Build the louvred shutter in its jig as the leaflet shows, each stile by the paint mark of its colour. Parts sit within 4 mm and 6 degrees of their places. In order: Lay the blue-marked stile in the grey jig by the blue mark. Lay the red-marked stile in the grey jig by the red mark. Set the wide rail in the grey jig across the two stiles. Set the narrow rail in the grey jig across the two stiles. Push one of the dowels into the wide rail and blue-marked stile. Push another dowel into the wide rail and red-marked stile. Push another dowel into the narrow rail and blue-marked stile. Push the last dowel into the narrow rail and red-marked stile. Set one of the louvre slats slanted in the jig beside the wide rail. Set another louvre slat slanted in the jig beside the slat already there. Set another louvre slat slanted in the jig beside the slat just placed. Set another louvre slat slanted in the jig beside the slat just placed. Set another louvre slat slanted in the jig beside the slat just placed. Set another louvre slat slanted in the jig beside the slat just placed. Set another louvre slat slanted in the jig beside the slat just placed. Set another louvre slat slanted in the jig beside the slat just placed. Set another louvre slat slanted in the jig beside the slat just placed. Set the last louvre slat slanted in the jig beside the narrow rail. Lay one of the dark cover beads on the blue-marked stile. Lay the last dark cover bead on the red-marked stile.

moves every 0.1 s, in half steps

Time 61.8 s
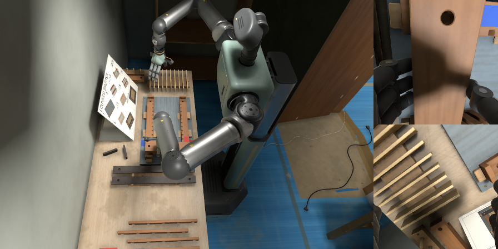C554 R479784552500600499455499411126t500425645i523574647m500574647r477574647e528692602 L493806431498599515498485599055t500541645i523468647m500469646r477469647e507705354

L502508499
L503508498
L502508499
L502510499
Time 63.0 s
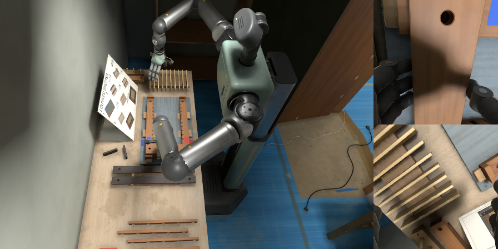C554 R479784552500600499455499411126t500425645i523574647m500574647r477574647e528692602 L493812431499599515498485599055t500541645i523468647m500469646r477469647e506709354

L500508500500500496500
L499508498
L501508497501500497500
L501508497
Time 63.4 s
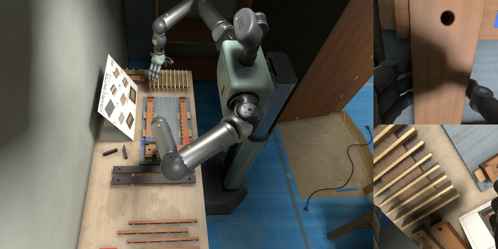C554 R479784552500600499455499411126t500425645i523574647m500574647r477574647e528692602 L493814431502599515497485599055t500541645i523468647m500469646r477469647e506711355

L502508499
hold
hold
L502498499
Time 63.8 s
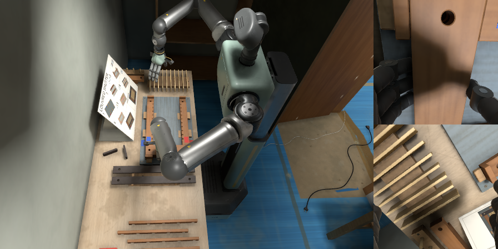C554 R479784552500600499455499411126t500425645i523574647m500574647r477574647e528692602 L493815431502599514497486599055t500542645i523468646m500469646r477470646e505711355

hold
hold
hold
L502498499500500500500
hold
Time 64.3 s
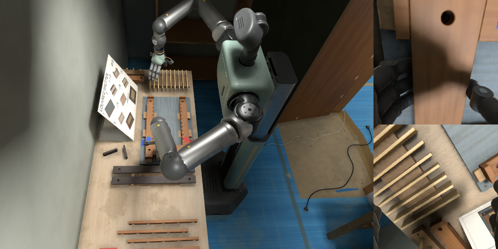C554 R479784552500600499455499411126t500425645i523574647m500574647r477574647e528692602 L493815431502599514497486599055t500541645i523468647m500469646r477470647e505711356

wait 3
Lt500486498i500509498m500508498r500508498
Lt500501500i500501500m500501500r500501500
Li500499500m500499500r500499500
hold
Lt500499500i500499500m500499500r500499500
Lt500501500i500499500m500499500r500499500
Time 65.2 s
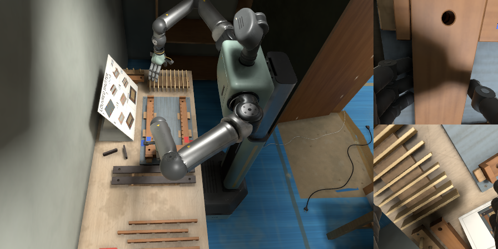C554 R479784552500600499455499411126t500425645i523574647m500574647r477574647e528692602 L493815431502599514497486599059t500544645i523466647m500467646r477468647e505711356

Lt500504500i500494500m500494500r500494500
Lt500507500i500487500m500488500r500487500
Lt500507500i500490500m500490500
Lt500503500i500494500r500492500
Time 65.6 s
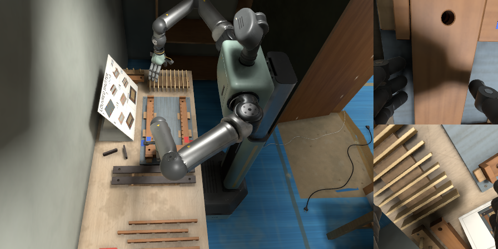C554 R479784552500600499455499411126t500425645i523574647m500574647r477574647e528692602 L493815431502599514497486599075t500550645i523456647m500458647r477457647e505711356

Lt500499500
Lt500497500
Lt500497500
Lt500497500
L503494498
L503484498501500502500
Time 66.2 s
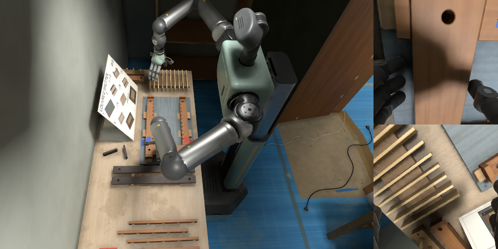C554 R479784552500600499455499411126t500425645i523574647m500574647r477574647e528692602 L493814431502599515497486599073t500547645i523456647m500457646r477456647e505711355

L501470493
L499454482500498500500
L497444463498496501500
L496446436498492501500
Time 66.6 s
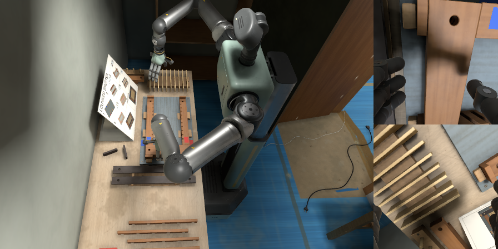C554 R479784552500600499455499411126t500425645i523574647m500574647r477574647e528692602 L492804426501599514495486599072t500546645i523456647m500457646r477456647e509705351

L494454412496488500500
L491464393495486498500
L490470382495486498500e574478440
L490474380495486498500e576482447
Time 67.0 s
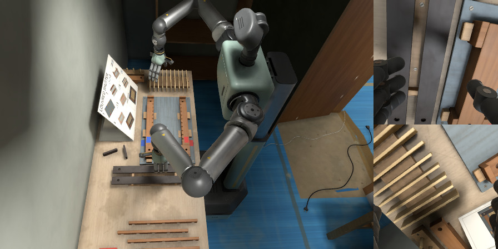C554 R479784552500600499455499411126t500425645i523574647m500574647r477574647e528692602 L490797402500599511485489598072t500546645i523456647m500456646r477456647e524700337

L491478381496486500500e577490453
L490480382496486500500
L490480380493486499500
L489480381493486499500
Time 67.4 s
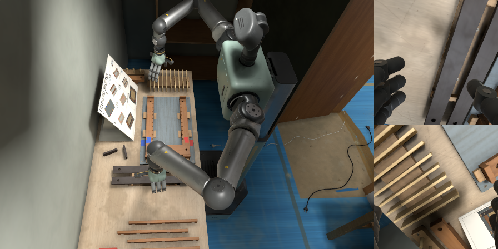C554 R479784552500600499455499411126t500425645i523574647m500574647r477574647e528692602 L487792376499600507475493597072t500546645i523456647m500456646r477456647e540699328

L490484382495486498500
L489486381495486498500
L490488384493488499500
L491492386493488499500e519496497
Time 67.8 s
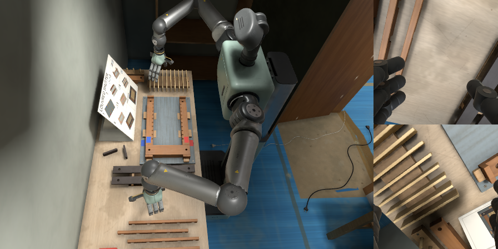C554 R479784552500600499455499411126t500425645i523574647m500574647r477574647e528692602 L484790351500600503465497594072t500546645i523456647m500456646r477456647e550700324

L492496399495488498500
L492498420496490500500
L497500449496494500500
L499500478497496499500
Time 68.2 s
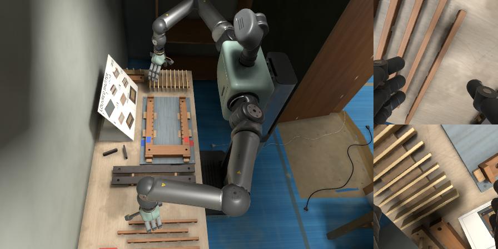C554 R479784552500600499455499411126t500425645i523574647m500574647r477574647e528693602 L483790335500600501459499591072t500546645i523456647m500456646r477456647e553699323

hold
hold
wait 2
L503498501
L502498503
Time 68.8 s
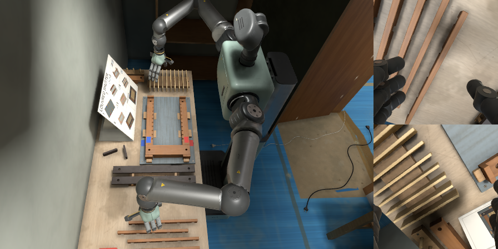C554 R479784552500600499455499411126t500425645i523574647m500574647r477574647e528693602 L483790336501600501459500591072t500546645i523456647m500456646r477456647e552699324

hold
hold
L503498501
hold
B500499501
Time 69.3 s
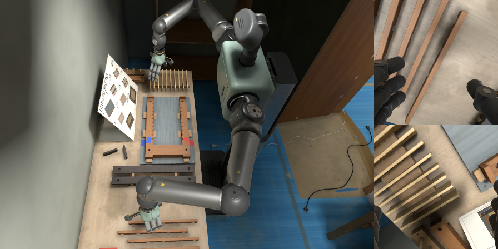C554 R479784552500600499455499411126t500425645i523574647m500574647r477574647e528693602 L483790336501600500459500591072t500546645i523456647m500456646r477456647e552699324

B497495509
B491487525
B486478542
B482471555
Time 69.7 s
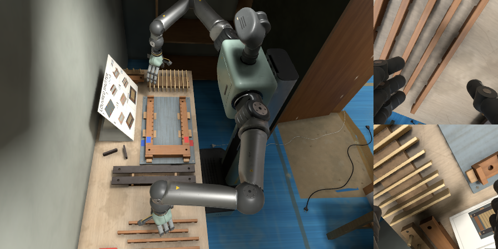C554 R475784548501600499463500407126t500425645i523574647m500574647r477574647e522693603 L499790333501600501451500587072t500546645i523456647m500456646r477456647e565699327

B479466563
B478464566
B480465564
B482469557
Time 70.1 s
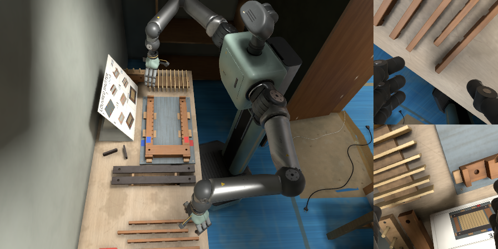C554 R470784541500600499482499402126t500425645i523574647m500574647r477574647e505693603 L534790335500600501435500576072t500546645i523456647m500456646r477456647e600699340

B486476546
B491485530
B496494513
hold
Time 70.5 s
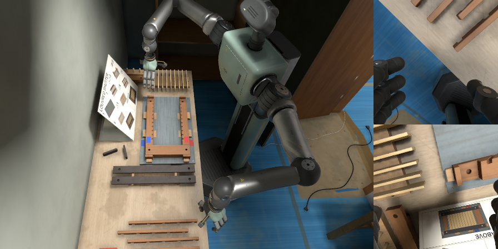C554 R467784538501600499489499401126t500425645i523574647m500574647r477574647e496693601 L547790337500600500429500571072t500546645i523456647m500456646r477456647e616699350

hold
hold
hold
hold
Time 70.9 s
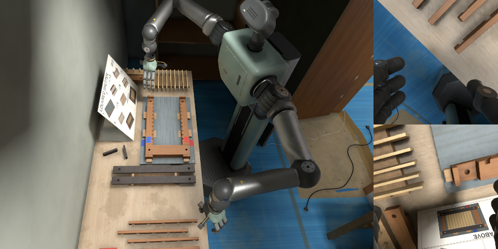C554 R467784537501600499489500401126t500425645i523574647m500574647r477574647e496693601 L547790336500600501429500571072t500546645i523456647m500456646r477456647e616699349

hold
hold
hold
R500498509500488500500t500501500i500499500m500499500r500499500
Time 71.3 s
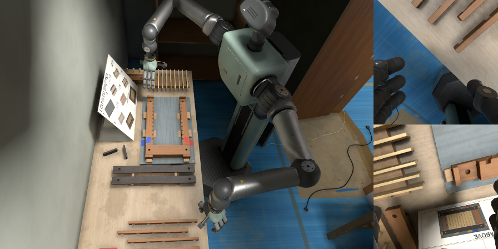C554 R467784538501600499490499400126t500425645i523574647m500574647r477574647e496693601 L547790336500600501429500571072t500546645i523456647m500456646r477456647e616699349

R500498521500474500500t500505500i500495500m500495500r500495500
R500498532500460500500
R498498538498450501500t500504500i500496500m500496500r500496500
R496500539498446501500t500503500i500496500m500496500r500496500
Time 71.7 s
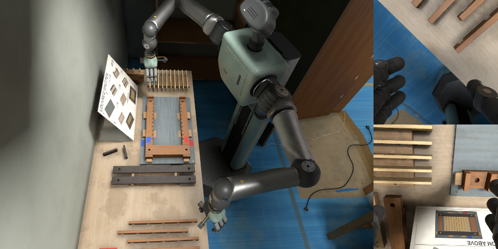C554 R467784544500600499522499402121t500430645i523568647m500568647r477568647e500694606 L547790337500600501430500571072t500546645i523456647m500456646r477456647e616699350

R495504540500444500500t500503500i500496500m500496500r500496500
R493506541500444500500t500503500i500496500m500496500r500496500
R490506540499444498500t500503499
R490508540499442498500t500501500
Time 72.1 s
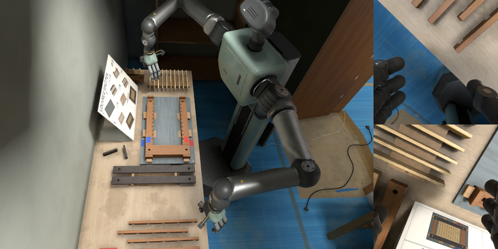C554 R464785553501600499560498420113t500433645i523564647m500564647r477564647e505697610 L547790337500600501429500571072t500546645i523456647m500456646r477456647e616699350

R489508538500442500500t500509502i500496501m500496501r500496501
R486510537500442500500t500501500i500500499m500500499r500500499e508502507
R484510537500444500500t500505501i500498500m500498500r500498500e506496503
R480510534500444500500t500498499i500502499m500502499r500502499
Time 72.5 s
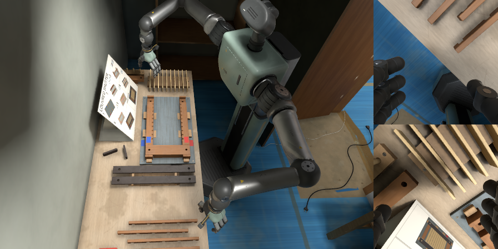C554 R461788561502600499588498452107t500437646i523562647m500562647r477562647e507698613 L547790337500600501430500571072t500546645i523456647m500456646r477456647e616700350

R481510531500444500500
R478512530500442500500
R475512530500442500500
R473512526500444500500
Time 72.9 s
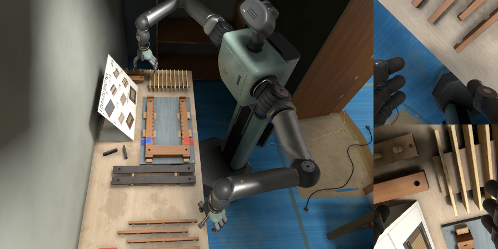C554 R455791567502600500600498493111t500435645i523564647m500564647r477564647e507699613 L547790337500600501429500571072t500546645i523456647m500456646r477456647e616700350

R471514523500444500500
R470514519500444500500
R469512517500444500500
R468512516500442500500
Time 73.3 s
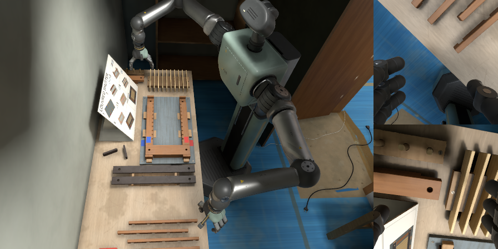C554 R448794571502600501594498534111t500435645i523564646m500564646r477564646e504698610 L547790337500600501430500571072t500546645i523456647m500456646r477456647e616700350

R468514513499442498500e472490474
R467514511500444500500e470488471
R464512509500444500500e475492475
R465514508500444500500e474508473
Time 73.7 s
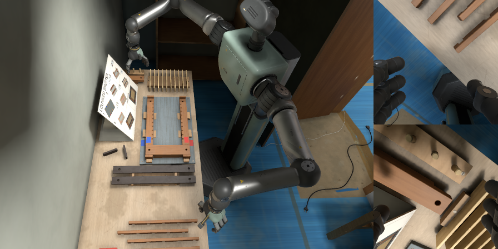C554 R440797573502600502571497570111t500435645i523564646m500564646r477564646e499696605 L547790337500600501430500571072t500546645i523456647m500456646r477456647e616699349

R464514506500442500500e473508472
R465514503500442500500
R464514502500444500500
R464514502500444500500e474510469
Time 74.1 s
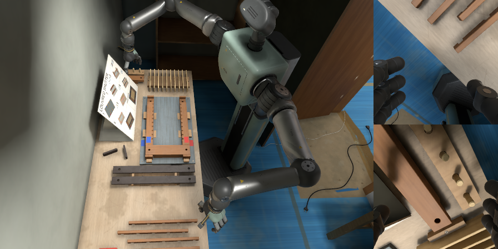C554 R432801574502600503536497593111t500435645i523564646m500564646r477564646e494697599 L547790337500600501430500571072t500546645i523456647m500456646r477456647e616699349

R465516499500444500500
R470520499501448502500
R476520497501456502500e481516474
R487522501500470500500
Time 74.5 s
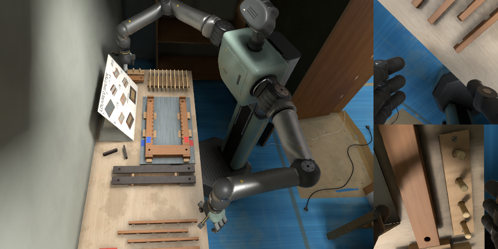C554 R426805573500600504501496600111t500435645i523564646m500564646r477564646e489700593 L547790337500600501430500571072t500546645i523456647m500456646r477456647e616699350

R491520500498482501500
R496512500
R501502502500498500500
hold
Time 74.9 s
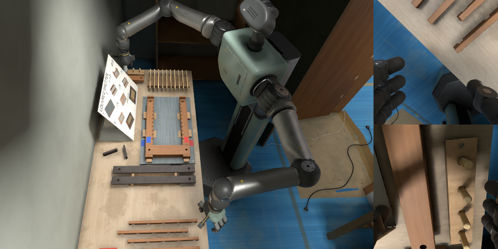C554 R425808573500600503495497600111t500435645i523564646m500564646r477564646e488702592 L547790337500600501430500571072t500546645i523456647m500456646r477456647e616699350

hold
R497492499t500502500i500498500m500498500r500498500
R492488498t500506500i500494500m500494500r500494500
R486482496498500501500t500509499i500491500m500491500r500491500
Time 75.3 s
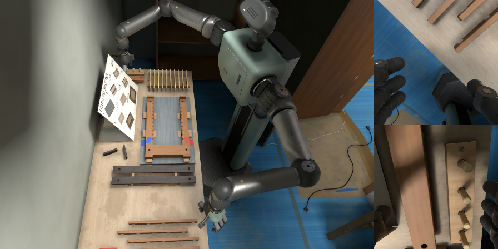C554 R423806573500600503495497600105t500438645i523560646m500560646r477560646e487701591 L547790337500600501429500571072t500546645i523456647m500456646r477456647e616699350

R485480497t500511499i500489500m500489500r500489500
R486484496497500499500t500508500i500489500m500489500r500489500
R490490494497500499500t500506500i500488500m500488500r500488500
R492494493t500505500i500488500m500488500r500488500
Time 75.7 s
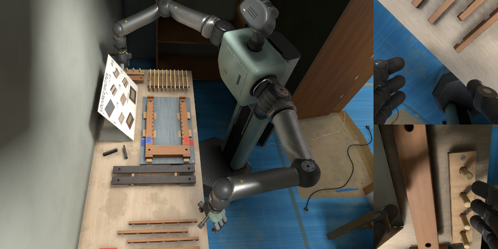C554 R420803571500600501495499600083t500447645i523547646m500547646r477547646e486701589 L547790337500600501430500571072t500546645i523456647m500456646r477456647e616699350

R493496492498500501500t500506500i500488500m500488500r500488500
R493498492496500500500t500508500i500488500m500488500r500488500
R494498494t500509500i500494500m500494500r500494500
R494498494t500510500i500495500m500495500r500495500
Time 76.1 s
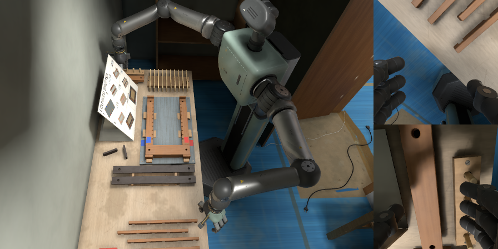C554 R418803570500600499495501600064t500454645i523536646m500536646r477536646e485701587 L547790337500600501430500571072t500546645i523456647m500456646r477456647e616699350

R495498491498500501500t500510500i500496500m500496500r500496500
R498498492t500510500
R499498494498500501500t500503500
R500500496t500513498i500492499m500492499r500492499
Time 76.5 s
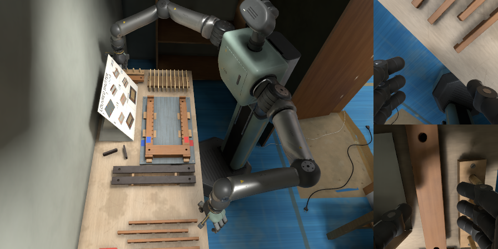C554 R417803568500600498495502600052t500462645i523533647m500533647r477533647e484701586 L547790337500600501430500571072t500546645i523456647m500456646r477456647e616699350

R501502497t500502500i500499500m500499500r500499500
R503502496t500503500i500499500m500499500r500499500
R502504495i500503501m500503501r500503501
R502508495i500502500m500502500r500502500
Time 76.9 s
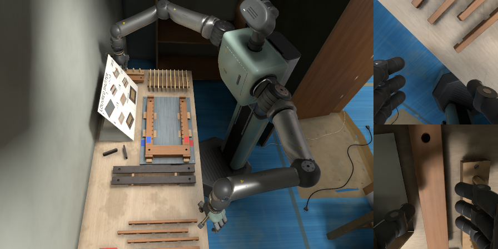C554 R417804567500600498495502600047t500466645i523531647m500531647r477531647e484702585 L547790337500600501429500571072t500546645i523456647m500456646r477456647e616699350

R503512496
R503512496
R503510496
R503506498
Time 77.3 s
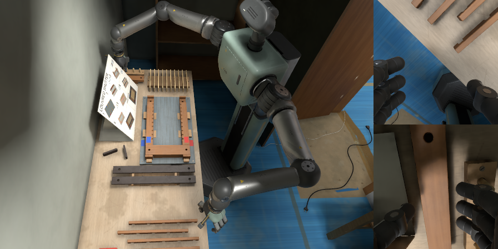C554 R417807566500600498495502600048t500466645i523532646m500532646r477532646e483703584 L547790337500600501430500571072t500546645i523456647m500456646r477456647e616699350

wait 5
R501498502
hold
hold
hold
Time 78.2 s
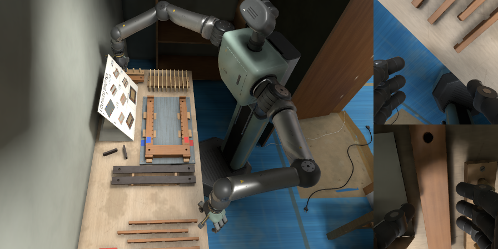C554 R417807566500600498495502600048t500466645i523532646m500532646r477532646e483703584 L547790337500600501429500571072t500546645i523456647m500456646r477456647e616699350

R503506501
R501516502
R500522500500498500500
R499524498
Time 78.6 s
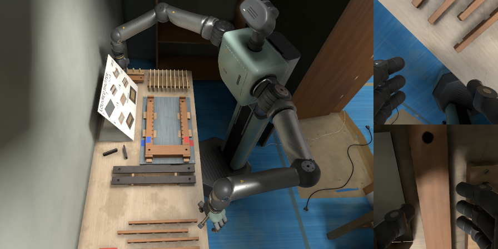C554 R417811566500600498494502600048t500466645i523532646m500532646r477532646e483705583 L547790337500600501429500571072t500546645i523456647m500456646r477456647e616699350

R500524500
R502522499t500502500i500499500m500499500r500499500
R503518501t500505500i500495500m500495500r500495500
R503514501t500509500i500492500m500492500r500492500
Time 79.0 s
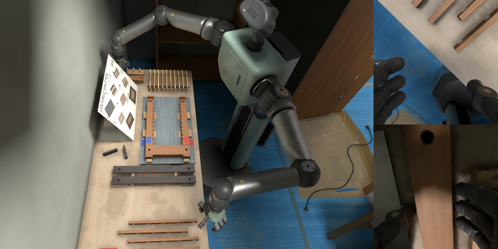C554 R417816566500600498494502600044t500468645i523530646m500530646r477530646e482708581 L547790337500600501430500571072t500546645i523456647m500456646r477456647e616699350

R501506502t500505500i500494500m500494500r500494500
Rt500505500i500495500m500495500r500495500
Rt500501500i500501500m500501500r500501500
Rt500514496i500494499m500494499r500494499
Rt500526491i500488497m500488497r500488497
Rt500533485i500483495m500483495r500482495
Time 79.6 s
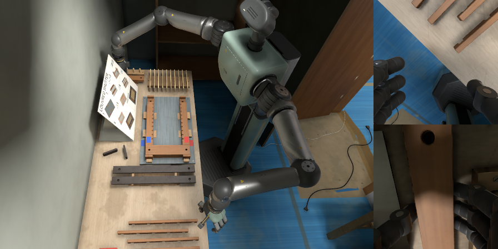C554 R417816566500600498494502600035t500473645i523526647m500526647r477526647e482708581 L547790337500600501429500571072t500546645i523456647m500456646r477456647e616699350

Rt500531486r500483495
Rt500530487i500482495m500482495r500482495
R503496501t500528488i500483495m500483495r500483495
R503488501
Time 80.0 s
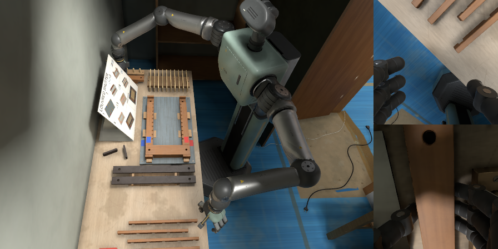C554 R417816566500600498494502600034t500474644i523526646m500526646r477526646e482708581 L547790337500600501430500571072t500546645i523456647m500456646r477456647e616699350

R503476501t500527489
R502462503
R502450508
R503448517 L503498501
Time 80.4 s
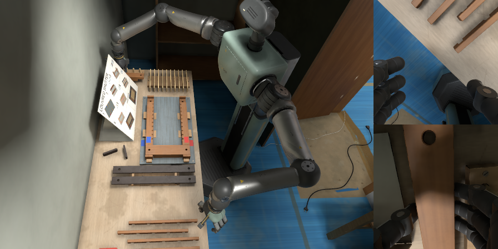C554 R417809567500600498494502600034t500474644i523526646m500526646r477526646e483704583 L547790337500600501430500571072t500546645i523456647m500456646r477456647e616699350

R507448526
R522450531
R542454534
R571460529
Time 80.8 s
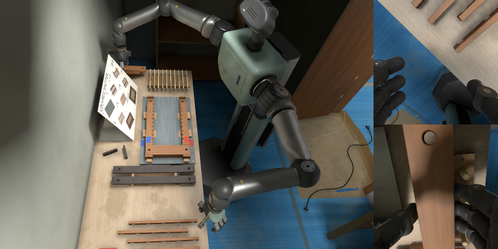C554 R421799573499600498494502600034t500474644i523526646m500526646r477526646e488699592 L547790337500600501430500571072t500546645i523456647m500456646r477456647e616699350

R593466519
R607474507500500500500
R615480498
R617484483500500500500
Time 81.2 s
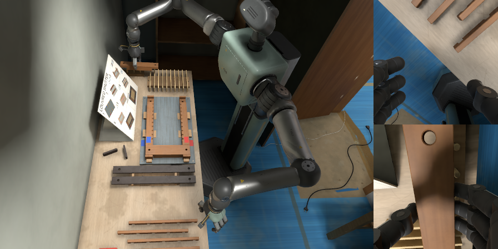C554 R443794575499600498494502600034t500474644i523526646m500526646r477526646e505700611 L547790337500600501429500571072t500546645i523456647m500456646r477456647e616699350

R616488470500500500500
R607492454500500500500
R600496442500500500500
R590498427
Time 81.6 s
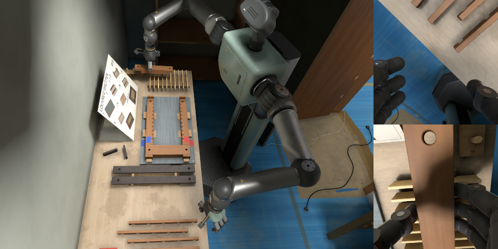C554 R466792566497600499495501600034t500474644i523526646m500526646r477526646e516704619 L547790337500600501429500571072t500546645i523456647m500456646r477456647e616699350

R581500416500500500500
R567504403e449478466
R555508396500500500500e424466442
R541512393e409464422
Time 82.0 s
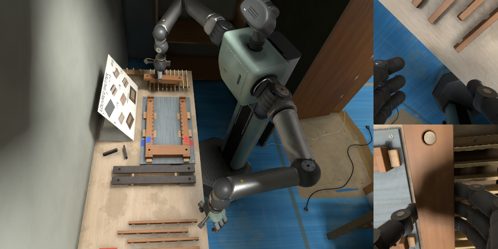C554 R481794546496600499495501600034t500474644i523526646m500526646r477526646e506700612 L547790337500600501429500571072t500546645i523456647m500456646r477456647e616699349

R530516394500502500500e406472406
R523522401498502501500e415480401
R517528420
R511528446
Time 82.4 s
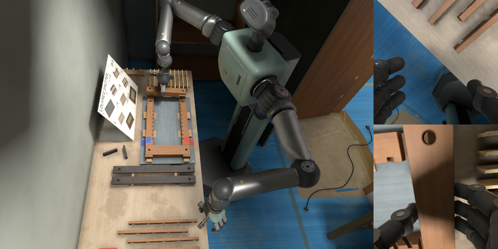C554 R486799525496600500496500600034t500474644i523526646m500526646r477526646e488696592 L547790336500600501430500571072t500546645i523456647m500456646r477456647e616699350

R507524471
R501512490
hold
hold
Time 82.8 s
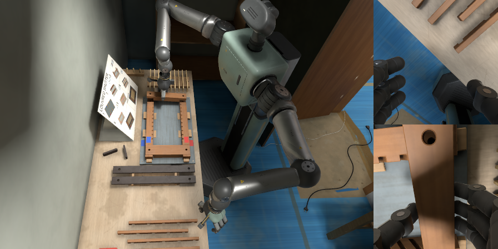C554 R486802521496600499496501600034t500474644i523526646m500526646r477526646e485697587 L547790337500600501430500571072t500546645i523456647m500456646r477456647e616699350

R501498502
hold
Rt500526490
hold
R499498503
